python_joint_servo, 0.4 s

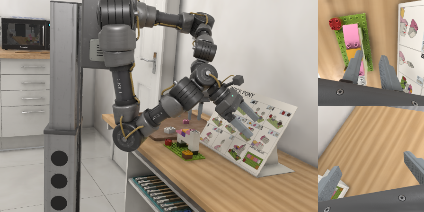R joints 6 -2 22 135 -42 -88 50, 502 -345 252, 75 -22 -63, -42 -89 -19, 110. L joints 87 14 -115 114 -67 -12 99, 410 115 143, 0 0 -100, 100 4 0, 30. Torso joints 846. Base. Camera 112 -1443 566, 9 97 -24, 99 -7 7
right.servo_j([0.103, -0.043, 0.384, 2.360, -0.740, -1.542, 0.870])
right.gripper.move(0.110)
left.servo_j([1.526, 0.252, -2.008, 1.983, -1.170, -0.215, 1.733])
left.gripper.move(0.030)
torso.move(0.846)
base.move(0.000, 0.000, 0.000)

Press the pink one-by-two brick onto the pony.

right.servo_j([0.103, -0.043, 0.383, 2.361, -0.740, -1.544, 0.870])
left.servo_j([1.549, 0.516, -2.114, 2.031, -1.076, -0.253, 1.062])
